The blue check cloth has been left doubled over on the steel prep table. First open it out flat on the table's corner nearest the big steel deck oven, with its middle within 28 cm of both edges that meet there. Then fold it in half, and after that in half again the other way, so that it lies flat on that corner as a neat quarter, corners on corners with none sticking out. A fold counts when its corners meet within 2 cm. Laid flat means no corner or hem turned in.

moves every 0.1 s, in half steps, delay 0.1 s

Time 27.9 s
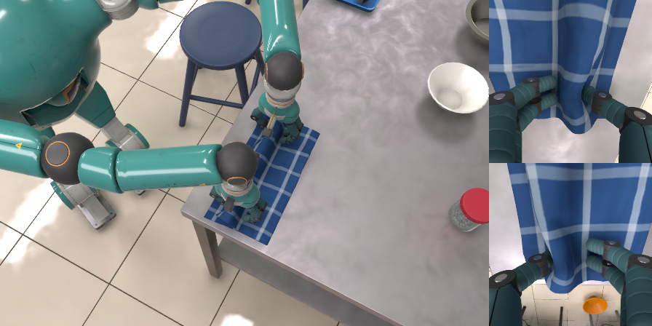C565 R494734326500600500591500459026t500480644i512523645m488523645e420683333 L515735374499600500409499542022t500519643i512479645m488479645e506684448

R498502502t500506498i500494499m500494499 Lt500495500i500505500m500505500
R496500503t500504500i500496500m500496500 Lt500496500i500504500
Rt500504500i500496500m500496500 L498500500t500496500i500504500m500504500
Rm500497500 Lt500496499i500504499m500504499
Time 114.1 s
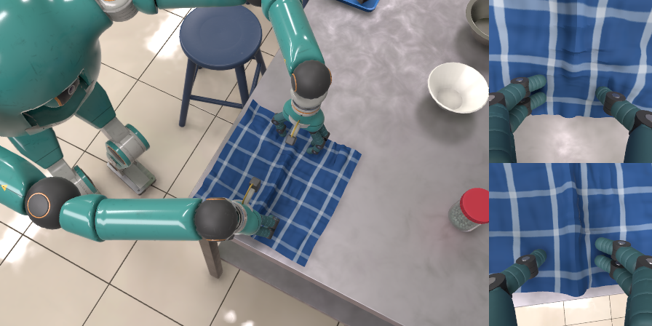C565 R502733321529590532585492448059t500461645i512537647m488537646e413692315 L528735369500600500412500547059t500539645i512463646m488462646e507688440

Li500498500m500495500
R500504500t500496501
Rt500497501 Lt500498500i500502500m500501500
R500502500501500502500t500498501 L500502500t500493500i500505500m500506500
R500494500t500499501 L500494500t500489499i500508499m500509500
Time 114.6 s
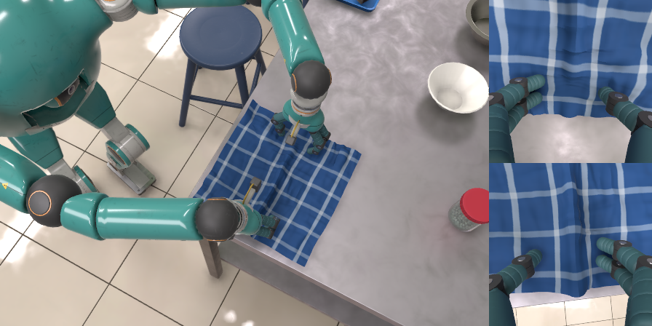C565 R502733322528590533585492448064t500457645i512538647m488538646e413692316 L528735369500600500412500547064t500542645i512463646m488458646e507688440

R502484499498500501500 L500484500t500490499i500507499m500509500
R503472501491500504500t500503500 L500472500i500506499m500507499
R503466503485500511500t500504499 L500466500t500507501i500492501m500496500
R501470502487502510500 L501468502i500491501
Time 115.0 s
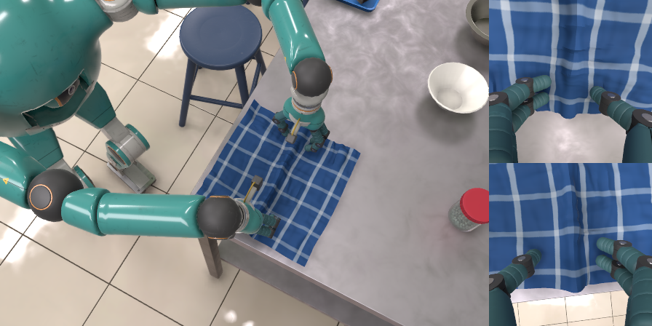C565 R502730322526592531585493448065t500457646i512538647m488538646e415688319 L528732369500600500412500547045t500531644i512470645m488468646e507686440

R498478501493502505500 L499478503m500494501
R498490496t500501500 L499488498
hold
R501498502
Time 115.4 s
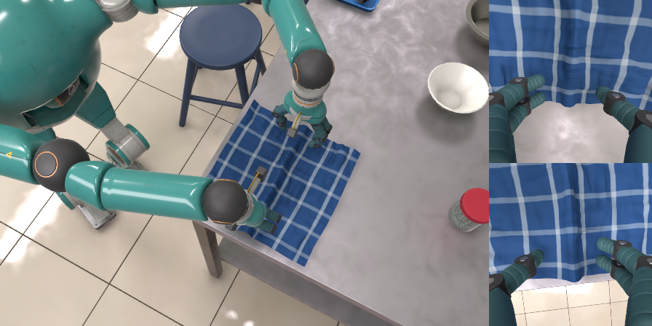C565 R502725322522594525585494448061t500460645i512538647m488538646e419680328 L528727369500600500412500547060t500539646i512462646m488462647e507685439

hold
hold
hold
R504516498501500497500t500504500i500496500m500496500 L498516501t500496500i500504500m500504500
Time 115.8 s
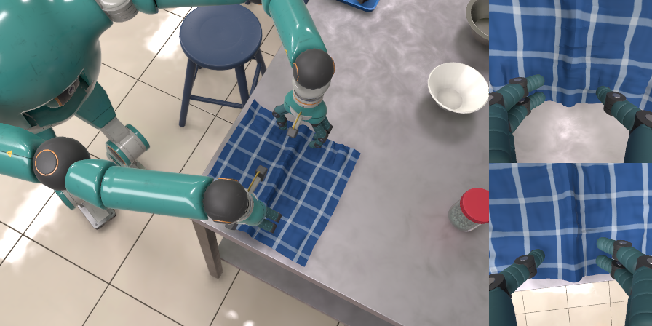C565 R502725322522594525585494448061t500460645i512538647m488538646e419680329 L528727369500600500412500547060t500539646i512462646m488462647e507685439

R506532498504500494500t500505500i500495500m500495500 L497532499t500495500i500505500m500505500
R504534498505500496500t500505500i500495500 L499532498t500498500i500501500m500501500
R502526499t500504500 L500526500t500494499i500504500m500505499
R501520502t500501500 L498520501t500497500i500502500m500502500
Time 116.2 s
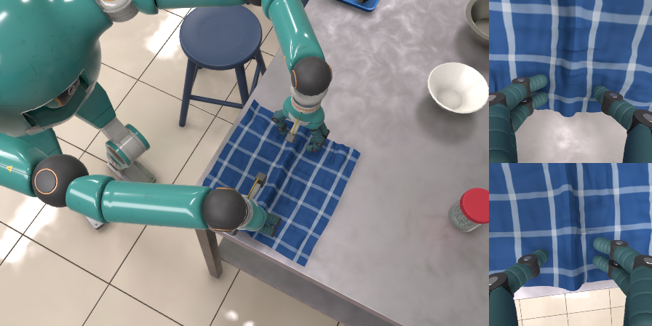C565 R503731321524593527585493448052t500465645i512534647m488534646e417685323 L528733369500600500412500547054t500536646i512465646m488465647e507687440

R500518500501500502500 L500518500t500493499i500506499m500506499
R500510500 L500512500t500501500i500501500m500500501
R501504502 Lm500499500
Lt500504501
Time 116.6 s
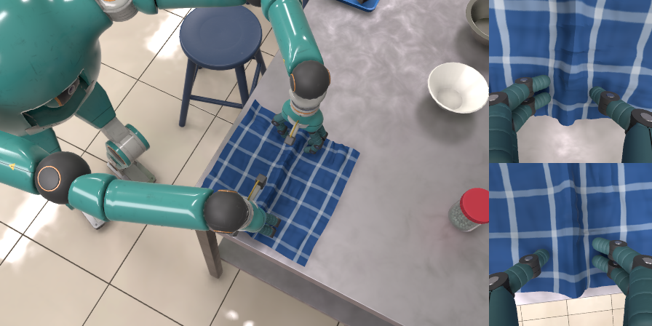C565 R503733322523593528585494448050t500466645i512533647m488534646e418686325 L528735369500600499412501547046t500531645i512468646m488468646e507688440

hold
Lt500503501m500498501
hold
Rt500504500i500494499m500495500 Lt500496500i500505500m500504500
R502504499 L502506499t500495500m500505500
R502504499499500498500t500505500i500495500 Lm500505500
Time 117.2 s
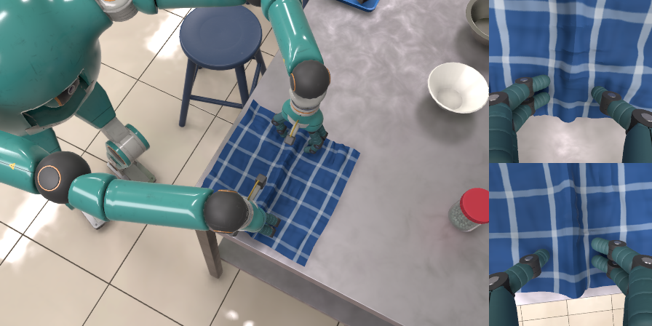C565 R503733322523593528585494448047t500467645i512531646m488532646e418686325 L528735369500600500412500547046t500533646i512470646m488469647e507688440

Rt500505500i500496500m500495500 Lt500495500i500505500m500505500
R502504499499500498500t500505500i500496500m500495500 Lt500495500i500505500m500505500
Ri500495500m500495500 Lt500495500m500505500
Rt500504500i500495500m500495500 Lt500495500i500505500m500505500
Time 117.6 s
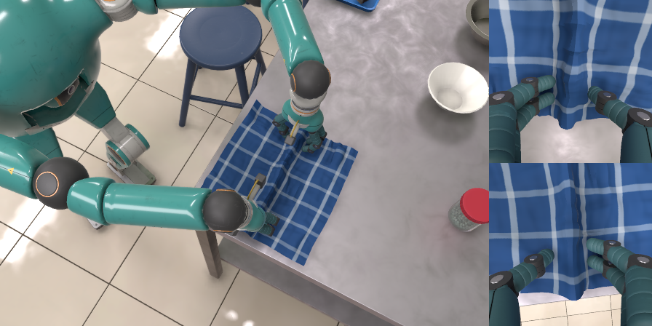C565 R503733322524593527585493448035t500473645i512525646m488526646e417688322 L528735369500600500412500547034t500526645i512476646m488475646e507688440

R499506498499500498500t500504500i500496500m500496500 Lt500495500i500505500m500504500
Rt500504500i500496500m500495500 Lt500495500m500504500
R501504497499500498500t500504500i500496500 Lt500496500i500504500m500504500
R502504499t500504500i500496500m500496500 Lt500496500i500504500m500504500
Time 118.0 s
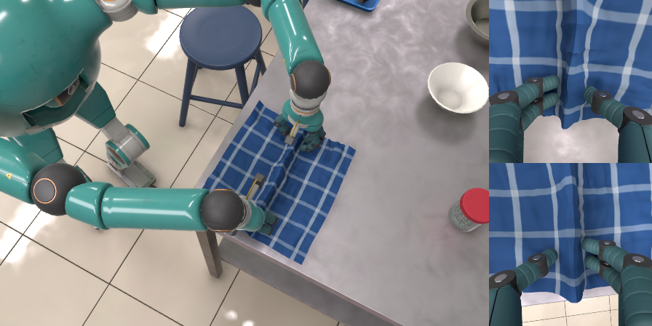C565 R503733322525593527585492448028t500477645i512521646m488523646e416689320 L528735369500600500412500547024t500521645i512480646m488479646e507688440

R500506500497500499500t500504500i500496500m500495500 Lt500496500i500504500m500504500
Rt500504500i500496500 Lt500496500i500504500m500504500
R499506498499500498500t500504500i500496500m500495500 Lt500496500i500504500m500504500
R499506498499500498500t500504500i500496500m500495500 Li500504500m500504500
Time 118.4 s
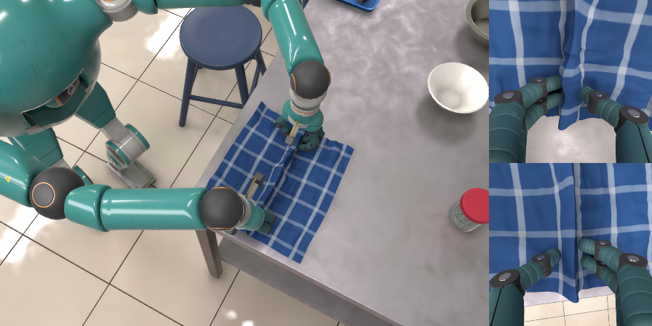C565 R503733322526593526585490448019t500481645i512516646m488519646e415690319 L528735369500600499412500547015t500516645i512485646m488484646e507688440

R500504500499500498500t500504500i500496500 Lt500497501i500504501m500504501
R500504500499500498500t500504500i500496500m500495500 Lt500497501i500504501m500504501
R500504500499500498500t500504500i500495500m500495500 Lt500497500i500504500m500504500
Rt500504500i500495500m500495500 Lt500496500i500505500m500505500
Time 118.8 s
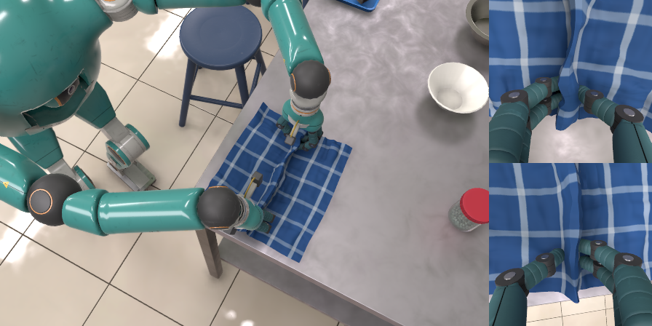C565 R503733322528593525585488449011t500486645i512512646m488516647e414692316 L528735369500600499412501547006t500512645i512489647m488489647e507688440

Rt500504500i500495500m500494500 L501504502t500496500i500505500m500505500
Rt500504501i500495500m500494500 Lt500496500i500505500m500504500
R500504500t500504500i500495500m500494499 L500504500t500496500i500505500m500505500
Rt500505500i500495500m500493499 Lt500495500i500506500m500505500
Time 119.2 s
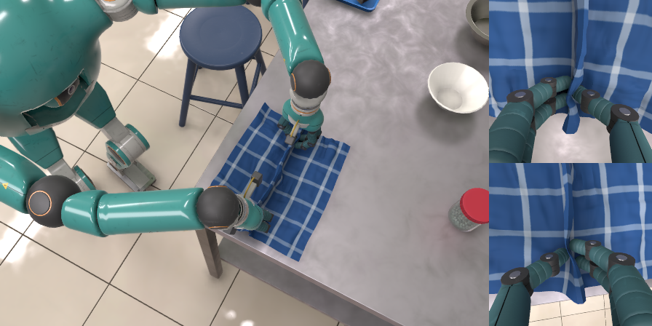C565 R503733322529593525585487449001t500490646i512506647m488512647e413692316 L528735369500600499412501547000t500509645i512494647m488493647e507688440

R498504501500500500500t500505500i500495500 Lt500499500m500505500
Rt500505500m500495500 Lt500497499i500504499m500502499
Rt500507499i500495499m500495500 Lt500491496i500508496m500506497
Rt500502499m500494500 Lt500486494i500511495m500509496
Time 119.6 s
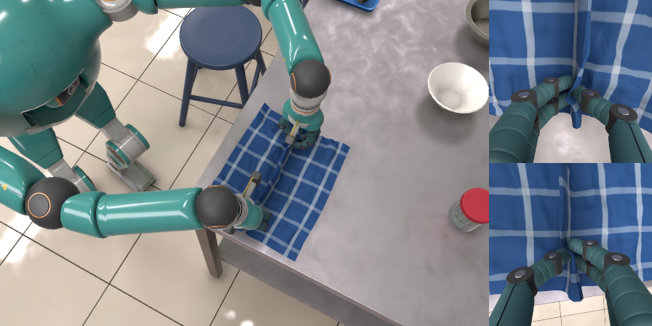C565 R503733322529592524585487449000t500493647i512505648m488508647e413692315 L528735369500600499412501547000t500509646i512495648m488496647e507688440

Ri500495498m500493499 Lt500485493i500512494m500510495
Rt500505498m500497499
Rt500511496i500492496m500495497
Rt500515493i500488494m500492495
Rt500516492i500486493m500490495
R500502500 L500502500
hold
R502500499 L500500500
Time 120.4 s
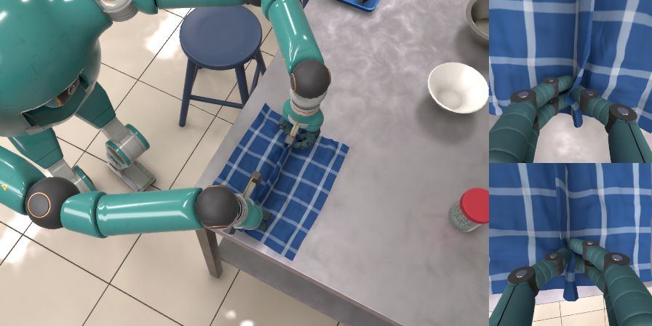C565 R503733322529592524585487449000t500494647i512505648m488506647e413692315 L528735369500600499412501547000t500508646i512496647m488497647e507688440

R500498500 L500498500
R500496500 L500496500
R499496498t500512495i500489495m500493497 L500496500
R502496499t500509496i500491496m500495498 L500496500
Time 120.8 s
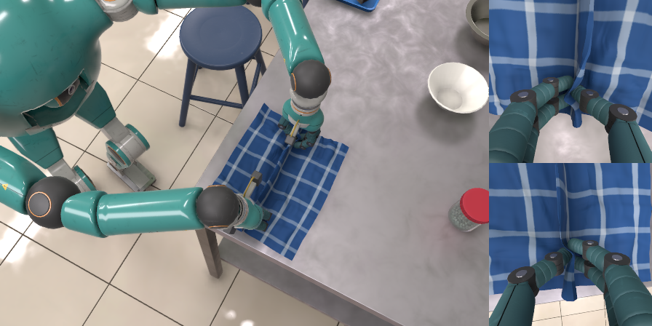C565 R503733322529593525585487449000t500494647i512505648m488506647e413692315 L528734369500600500412500547000t500508646i512496647m488497647e507688440

R502496499 L503496501
R500496500 L502496499
R500494500 L500496500499500498500
R500494500 L500496500
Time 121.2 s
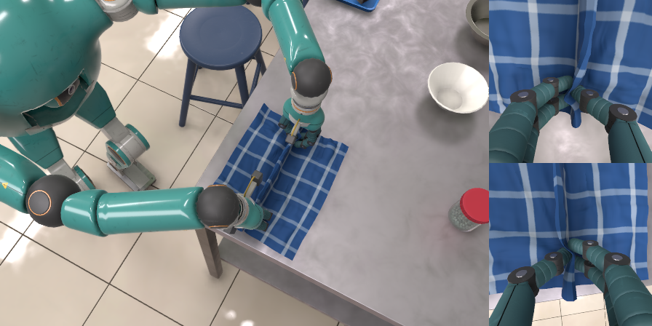C565 R503732322529593525585487449000t500494647i512505648m488506647e413691316 L528734369500600500412500547000t500508646i512496647m488497647e507687440

R501490502497500497500 L500488500498500494500
R502480499494500492500 L502478499495500487500
R502466499493500488500 L502462499489500479500
R504450498491500484500e480484469 L503448497485500474500
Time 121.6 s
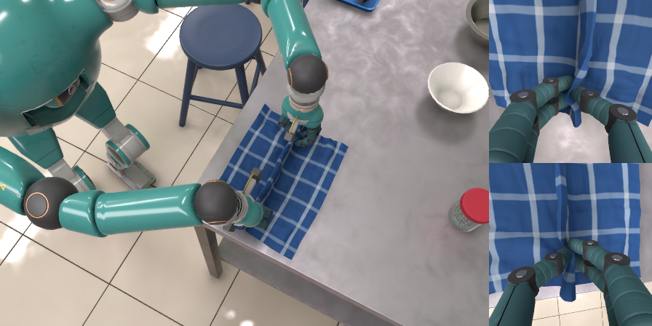C565 R504729322532592522584483449000t500494647i512505648m488506647e412691314 L528731369506600497412506547000t500508646i512496647m488497647e507686442

R509440496490500481500 L509438496483500470500
R517438493490500481500 L516436491483500470500
R528438488488500477500 L527438486485500469500
R542438480485500474500 L539438479485500469500
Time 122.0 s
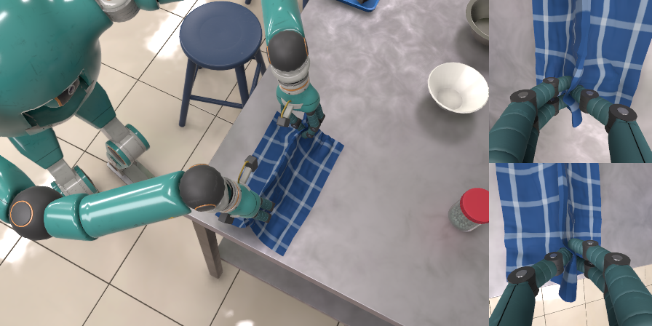C565 R506717321544589515581469451000t500494647i512505648m488506647e409687309 L531718367527595485416531545000t500508646i512496647m488497647e506681448

R544440475484500472500 L544440475486500471500
R543444478485500474500 L543444478485500476500
R535456481487500479500 L533456481490500481500
R525472487492500486500 L523472488494500485500
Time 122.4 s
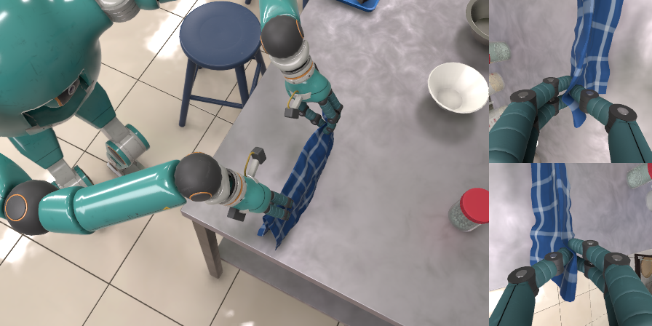C565 R516702315562578505572446456000t500494647i512505648m488506647e410681311 L541703362547584474426554540000t500508646i512496647m488497647e506678447

R513486495497500493500 L512486493496500491500
R504494498498500496500 L504494498
hold
hold
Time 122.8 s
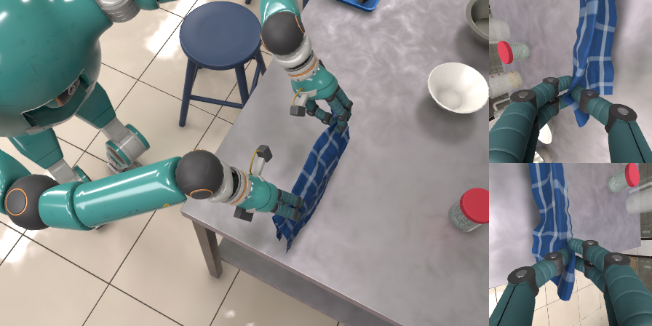C565 R519699314566575503569441458000t500494647i512505648m488506647e410680311 L544700360552581472429559538000t500508646i512496647m488497647e506678447

hold
hold
hold
hold
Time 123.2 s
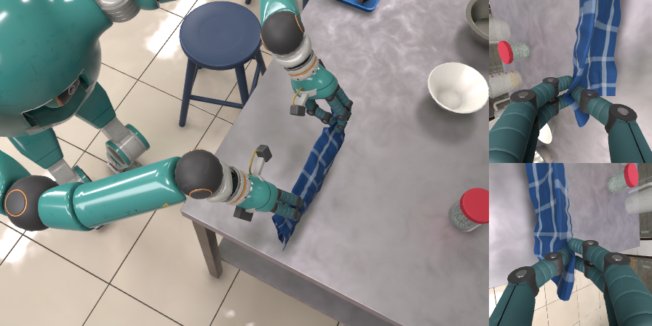C565 R519699314566575502569441458000t500494647i512505648m488506647e410681311 L544700360552581472429559538000t500508646i512496647m488497647e506678447

hold
hold
hold
hold
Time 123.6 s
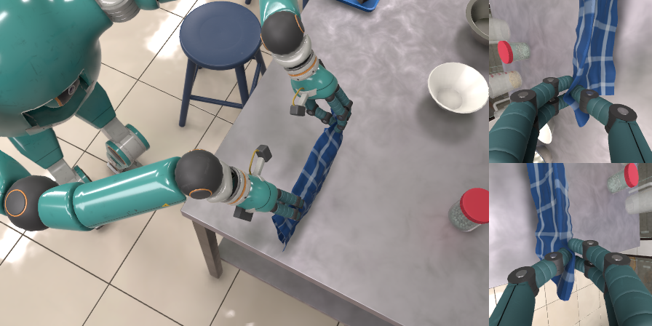C565 R519699314566575502569441458000t500494647i512505648m488506647e410681311 L544700360552581472429559538000t500508646i512496647m488497647e506678447

hold
hold
hold
hold
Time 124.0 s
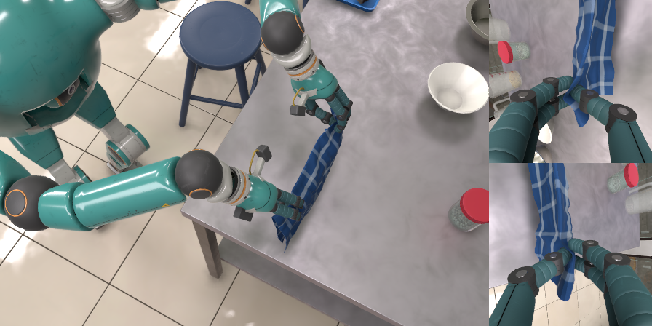C565 R519699314566575502569441458000t500494647i512505648m488506647e410681311 L544700360552581472429559538000t500508646i512496647m488497647e506678447

hold
hold
hold
hold
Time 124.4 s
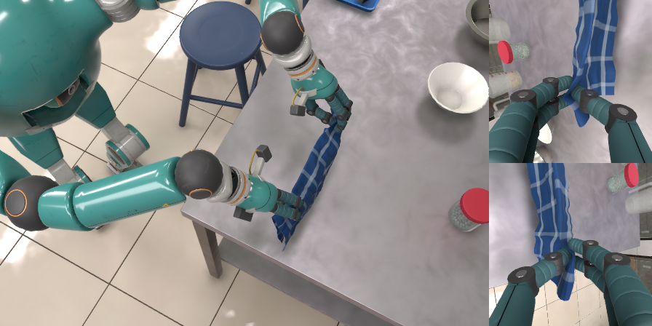C565 R519699314566575502569441458000t500494647i512505648m488506647e410681311 L544700360552581472429559538000t500508646i512496647m488497647e506678447

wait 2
L502500499503500507500e499492494
R500500500501500502500 L502500499508500518500
L502500499515500531500
R498502501502500504500 L502500499522500541500
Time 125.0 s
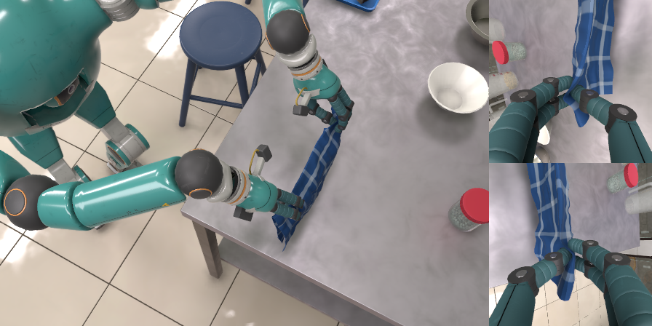C565 R519699314565576503569442458000t500494647i512505648m488506647e410680311 L544700360547585475425553540000t500508646i512496647m488497647e506677445

R498502501502500504500 L504498498526500546500
R496502502502500504500 L502500499527500547500
R496502502502500504500 L499504498523500544500e483468414
R496502502502500504500 L500506500520500537500
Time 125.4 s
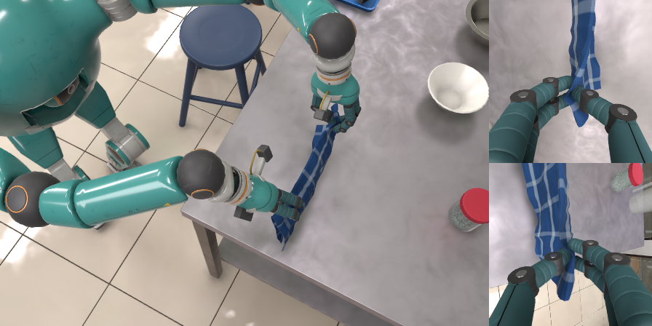C565 R518700314563577503571444457000t500494647i512505648m488506647e411679312 L543701361515598492413517547000t500508646i512496647m488497647e505674427

R493506503504500505500 L500502504517500530500e476470428
R481514510507500512500 L482514510e495484493
R464528517511502521500 L467526519
R458530524514500522500 L458536529498498496500
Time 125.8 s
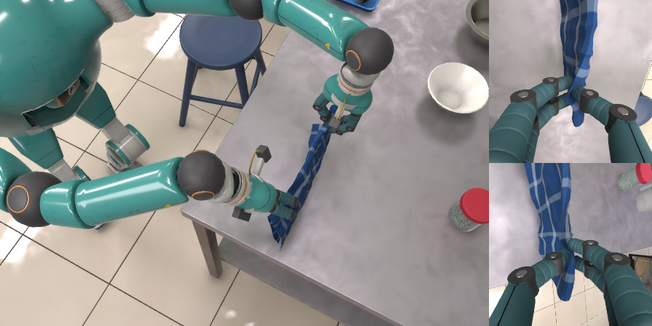C565 R516702315559580506574449455000t500494647i512505648m488506647e411680312 L541703361493600504413493548000t500508646i512496647m488497647e502669416

R456532523511500517500 L454534526493498488500
R453532522506500508500e474526459 L452532525490500481500
R450534526502500504500 L449532528488500477500e504514592
R449540528499500498500 L447540529484500472500e498518597
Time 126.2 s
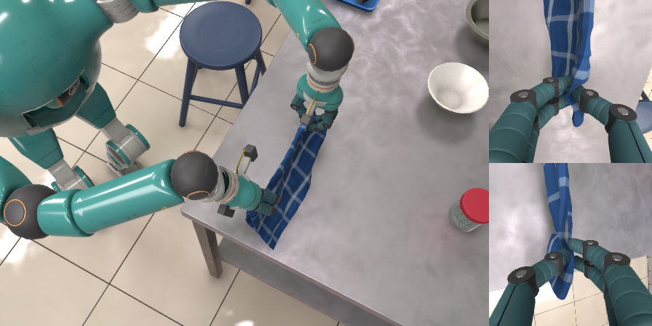C565 R506708321549586512579462452000t500494647i512505648m488506647e408685307 L531710367503600499412503548000t500508646i512496647m488497647e505672435

R447552529495500493500 L445552530481500467500e489510598
R447554529493498488500 L444554528481500465500
R447554529492498486500 L443556529481500465500
R453548527492500486500 L448550526482502468500
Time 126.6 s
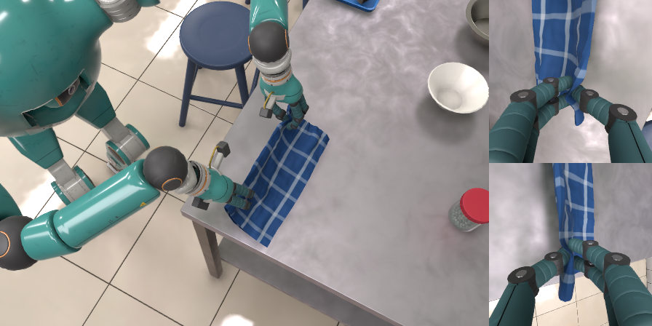C565 R495719327554584509577456453000t500494647i512505648m488506647e398695296 L521720373527595486416530545000t500508646i512496647m488497647e503674455

R456540525492500486500 L454542524485502474500
R463530520495498487500 L463530520489500479500
R469524515496498491500 L469524515490500482500
R482514510498500494500 L480516509493500490500
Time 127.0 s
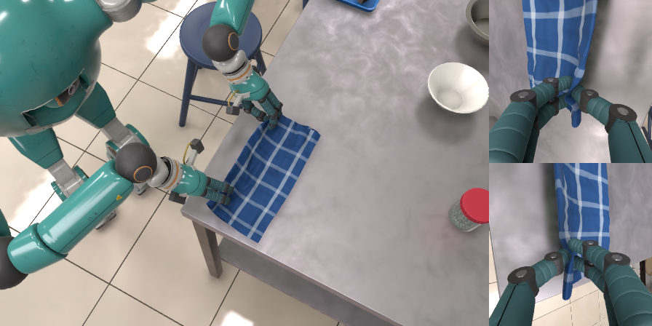C565 R486728332562578504571445456000t500494647i512505648m488506647e389704290 L511729378547585475425553540000t500508646i512496647m488497647e500674466

hold
hold
R500500500
hold
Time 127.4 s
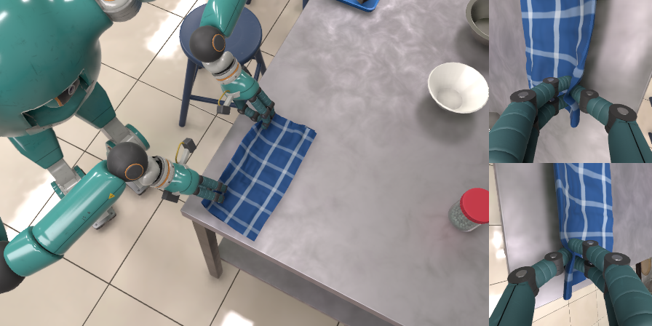C565 R483729333564577503570443457000t500494647i512505648m488506647e387706290 L508731379551582473428557538000t500508646i512496647m488497647e500675467

hold
hold
Le503514501
Le504524500
L501502502e504526498
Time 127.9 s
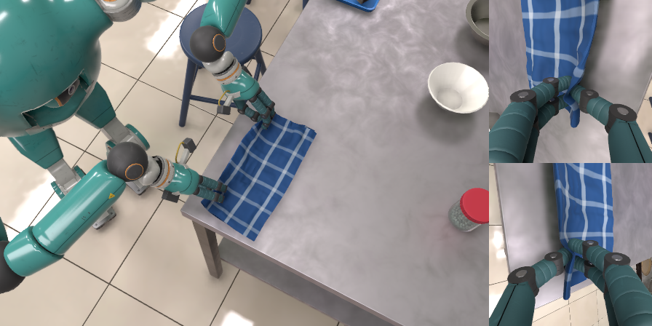C565 R483729333564577503570443457000t500494647i512505648m488506647e387706290 L508731379550582473428557539000t500508646i512496647m488497647e500676467

Le503524503
Le504530498
Le504530500
Le506534498
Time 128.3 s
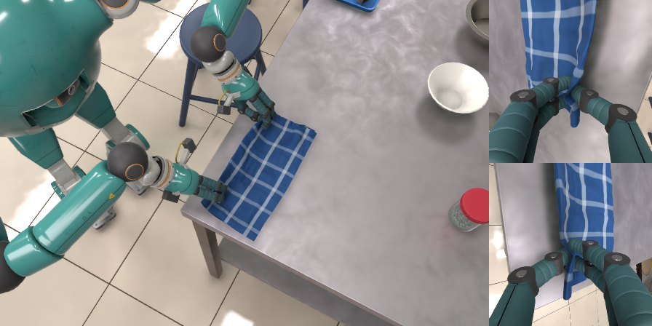C565 R483730333564577503570443457000t500494647i512505648m488506647e388706290 L509731379550582473428557538000t500508646i512496647m488497647e501682467

Re501500502 L500500500e505542496
Le505548496
Le504554494
L499500498e503562488
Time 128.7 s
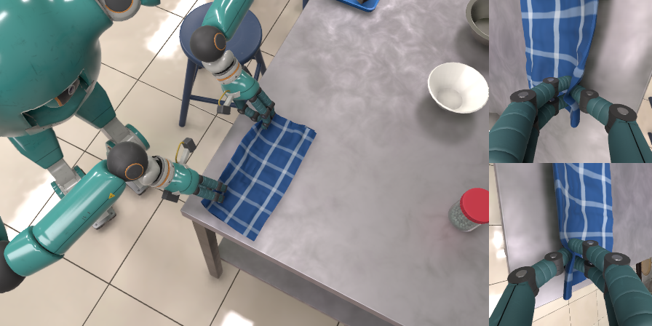C565 R483729333564577503570443457000t500494647i512505648m488506647e388706290 L509731380550582473427557538000t500508646i512496647m488497647e502690466

L499500498502502499500e502566484
Le499570483
Le496574476
Le493574473
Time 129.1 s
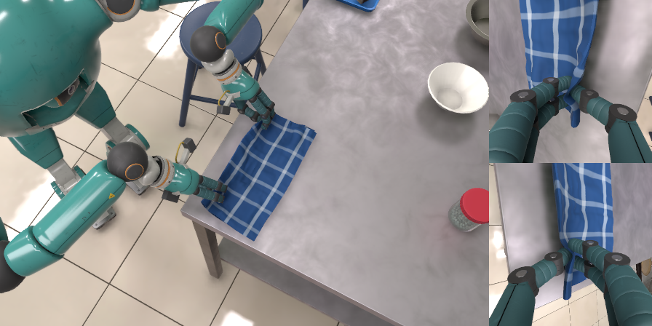C565 R483729333564577503570443457000t500494647i512505648m488506647e387706290 L509731379550582473428557539000t500508646i512496647m488497647e502704463

R500498500t500504497i500496497m500499499 L498500501t500491495i500506496m500504497e493548479
R498496501t500488500i500512500m500514501 L496498502t500510500i500488500m500486501e499510494
R494496502t500477499i500528499m500526500 L496496502t500526500i500475500m500474501e503486503
R494494502t500472500i500525500 L496494502t500532501i500470501m500469501e505478507
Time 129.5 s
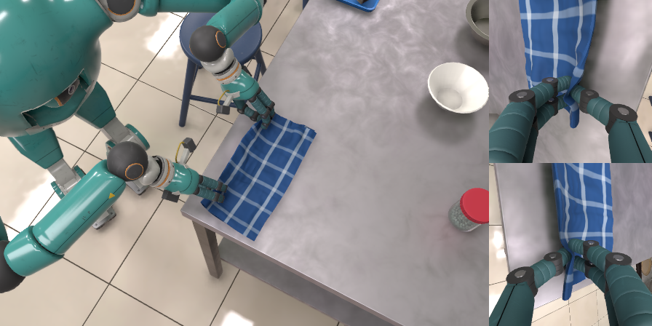C565 R483729333564577503570443457000t500492646i512506647m488508647e387706290 L508731380550582473428557539000t500509645i512494647m488495646e501714459

R496494502t500477499i500523499m500522499 L494494502t500525500i500475500m500475500e503478507
R494494502i500513499 L494494502501500502500i500483499m500483499e504478509
R491488504503500507500 L493486503504500509500e507468501
R488478507510500518500m500503500 L488476507510498518500e511456491
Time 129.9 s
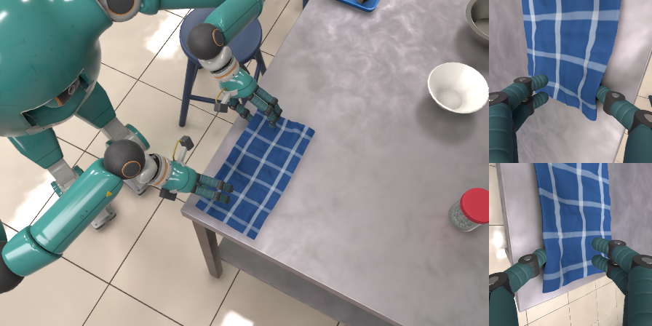C565 R482728333564577503570443457055t500463646i512535647m488535647e387706289 L507729380550582473428557539059t500540646i512464647m488463647e502710461

R496458502515500524500 L495458504513498525500e513440486
R511440489516500528500 L512440497514500527500e513430479
R515444474519496520500 L531446502503504532500e499428522
R511462460525492509500 L549468514483506536500e475426578
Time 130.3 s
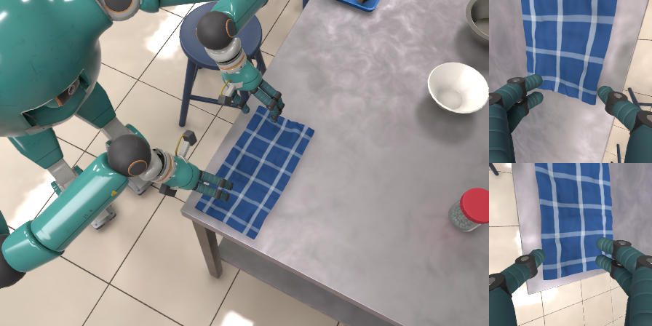C565 R481719333551585511578460452060t500461645i512538647m488538647e392698291 L507721381536591481420541543065t500542646i512459647m488459647e504697458

R506480454526492500500 L552486521472504531500e457424603
R503494462521494498500 L542494517474504522500e458438581
R502500469516494497500 L533498512478504516500e470464547
R501502471516494496500 L531504511481504517500e487516530
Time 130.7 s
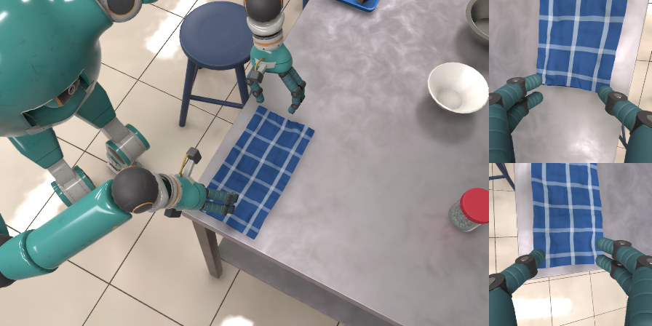C565 R483714325547583529582471451060t500461645i512538647m488538647e390697290 L516717384514593466413528541065t500542646i512459647m488459647e497682475

R501502471516496496500 L530506513481504517500e496550517
R500502465518494497500 L538508519478504520500e500576511
R500504450526490495500 L556510529467504529500e499594507
R502500438532488493500 L567510535460506534500e496594500
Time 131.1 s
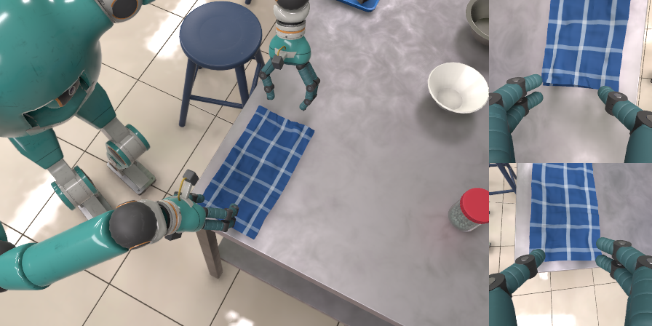C565 R483714319548577542583475451060t500461645i512538647m488538647e388702288 L523717387500588452411522540065t500542646i512459647m488459647e495691480

R503504440532490493500 L563514532462506533500e499582483
R502504454526492495500 L549512523470506528500e504558474
R501502471516494497500 L530510513482504519500
R501500487 L516504506491502508500
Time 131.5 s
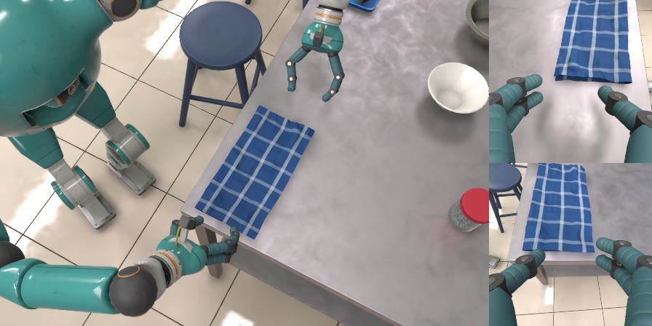C565 R483714307547563562586482453060t500461645i512538647m488538647e388704289 L536719393478568430409511539065t500542646i512459647m488459647e495708477

R500498496502500499500
hold
R500500500500500500500 L500500500
R500500500
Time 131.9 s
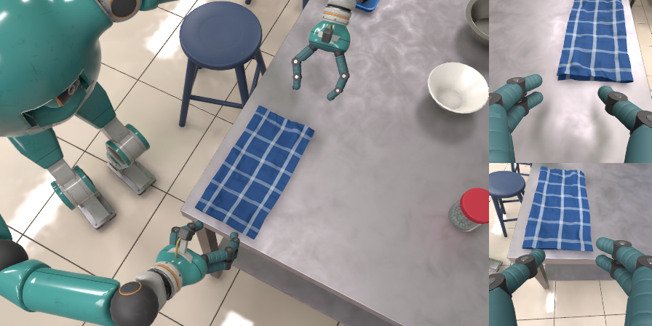C565 R483714306547560564587483453060t500461645i512538647m488538647e388704290 L537719393474564428409509540065t500542646i512459647m488459647e496710475

hold
hold
L496500495503494501500
R501502497502500499500 L491500489506490504500
R500504496504500498500 L482498479511480506500
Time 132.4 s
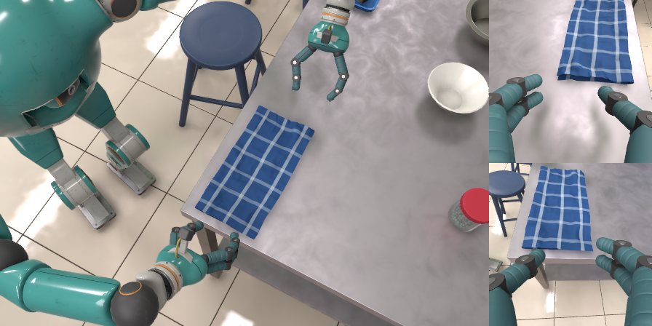C565 R483714305547560564587483453060t500461645i512538647m488538647e388704290 L537719393476565428408508537065t500542646i512459647m488459647e496710476

R500508496507498497500 L473500468519468509500
R499510494509498496500 L465498458524458511500
R499512492509498496500 L461498449530452513500
R499512492509498496500 L460500447530452513500
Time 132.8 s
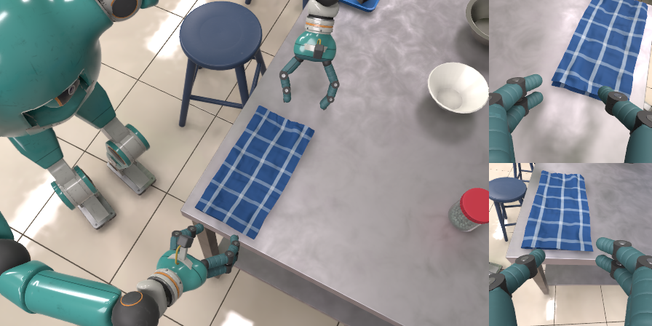C565 R483716304547556568587483453060t500461645i512538647m488538647e389705290 L531720385489575435401497513065t500542646i512459647m488459647e495704479

R499512494509498496500 L462500451528454514500
R499510494509500496500e500506500 L463500455525456513500e521458458
R499510494509500496500e500506500 L467498458523456512500e528508438
R499510494507498497500e504506505 L466502456523456514500e533528419
